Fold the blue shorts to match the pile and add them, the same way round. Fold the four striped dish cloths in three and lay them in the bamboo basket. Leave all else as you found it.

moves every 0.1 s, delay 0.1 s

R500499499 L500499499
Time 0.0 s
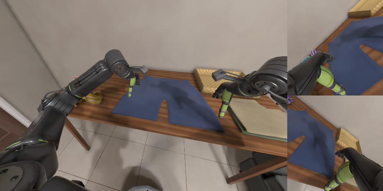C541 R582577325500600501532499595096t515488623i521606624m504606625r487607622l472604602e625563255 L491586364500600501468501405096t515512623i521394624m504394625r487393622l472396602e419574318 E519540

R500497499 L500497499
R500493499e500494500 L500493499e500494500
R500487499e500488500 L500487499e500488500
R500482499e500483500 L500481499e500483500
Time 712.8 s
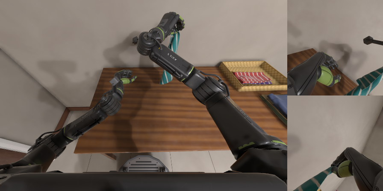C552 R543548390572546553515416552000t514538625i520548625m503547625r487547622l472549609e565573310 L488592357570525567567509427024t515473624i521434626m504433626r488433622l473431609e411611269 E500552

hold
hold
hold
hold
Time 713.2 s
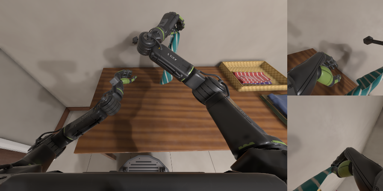C552 R543548390572546553515416552000t514538625i520548625m503547625r487547622l472549609e565573310 L488592357570525567567509427024t515473624i521434626m504433626r488433622l473431609e411611269 E500552

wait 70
R500499499 L502499499
R499499499500501500500 L505500500501500500500
R498498499500502500500 L509501502503499500500
R496498500500502500500 L513501503504499500500
R496498500501503500500 L515501503504499500500
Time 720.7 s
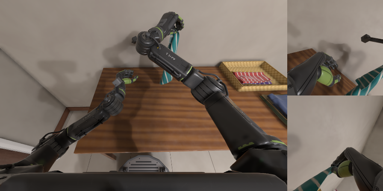C552 R542548390573546551516416552000t514538625i520548625m503547625r487547622l472549609e563573311 L491593358570523568568511427024t515473624i521434626m504433626r488433622l473431609e414612270 E500552

R496498500501503500500 L515502503504499500500
R496498500500503500500 L515502504504499500500
R496498500500503500500 L516501504505499500500e516505504
R495498499500503500500 L516501504505499499500e515504504
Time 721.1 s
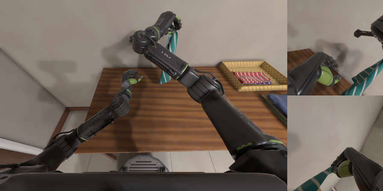C552 R540547390575545548518416551000t514538625i520548625m503547625r487547622l472549609e559571311 L497594360569519570569516429024t515473624i521434626m504433626r488433622l473431609e421616270 E500552

R496498500500503500500 L515502504504499499500
R495498500500503500500 L515502503504499500500
R496498500500503500500 L515502503504499500500
R495498499500503500500e491491501 L515502504505499500500
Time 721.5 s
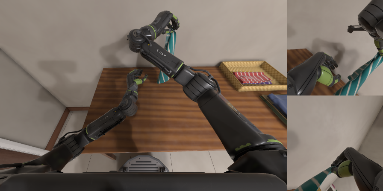C552 R538547391577546545520416551000t514538625i520548625m503547625r487547622l472549609e554569311 L504595362568514572570520431024t515473624i521434626m504433626r488433622l473431609e428618271 E500552

R496498499500503500500e492489502 L515502504505499500500
R496498500500503501500e492489501 L515501504504499500500
R496498500500503501500e491489501 L515501504504499500500
R495497500500502500500e491492500 L515501504504499500500
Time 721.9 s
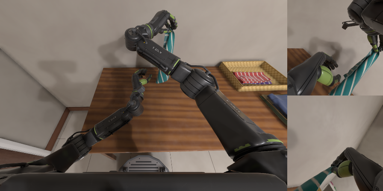C552 R536547391579546541523416550000t514538625i520548625m503547625r487547622l472549609e551565312 L510596364567509574571524434024t515473624i521434626m504433626r488433622l473431609e435619272 E500552

R496498500500502500500e491493500 L514502503504499499500
R497499500500502500500e493492500 L510501502503499499500
R499498499e495494501 L506500501502499500500
Re498496501
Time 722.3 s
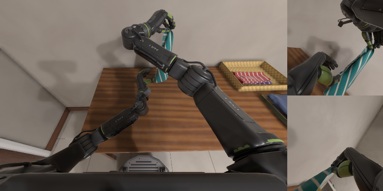C552 R534547391580546539524416549000t514538625i520548625m503547625r487547622l472549609e548562312 L515597366566504575572527436024t515473624i521434626m504433626r488433622l473431609e441620273 E500552

L501499499
hold
hold
R500499499
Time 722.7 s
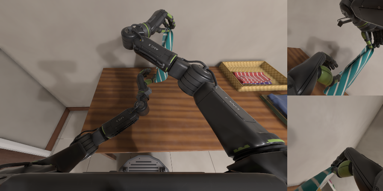C552 R534547391580546539524416549000t514538625i520548625m503547625r487547622l472549609e548561312 L516597366565504576572527436024t515473624i521434626m504433626r488433622l473431609e441620273 E500552

hold
hold
hold
hold
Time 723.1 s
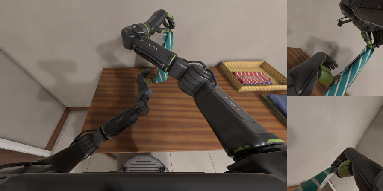C552 R534547391580546539524416549000t514538625i520548625m503547625r487547622l472549609e547561312 L516597366565504576572527436024t515473624i521434626m504433626r488433622l473431609e441620273 E500552

hold
hold
hold
hold
hold
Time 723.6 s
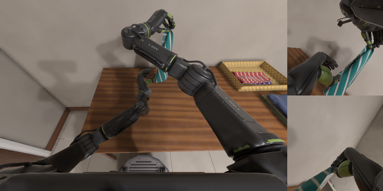C552 R534547391580546539524416549000t514538625i520548625m503547625r487547622l472549609e547561312 L515597366565504576572527436024t515473624i521434626m504433626r488433622l473431609e441620273 E500552

hold
hold
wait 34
L501499501t500499500i500502500m500501500r500502500l500502500
L502499503t500494499i500504499m500502499
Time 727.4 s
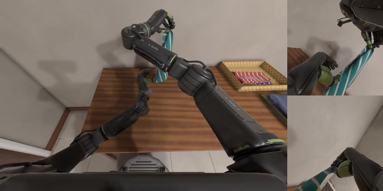C552 R534547391580546539524416549000t514538625i520548625m503547625r487547622l472549609e547561312 L515597366565504576572527436024t515473624i521434626m504433626r488433622l473431609e441620273 E500552

L504499506t500499500i500502500m500501500r500502500
L506500508t500494499i500504499m500502499
L507500510t500502500i500499500m500499500
L507499511t500501500i500499500m500501500
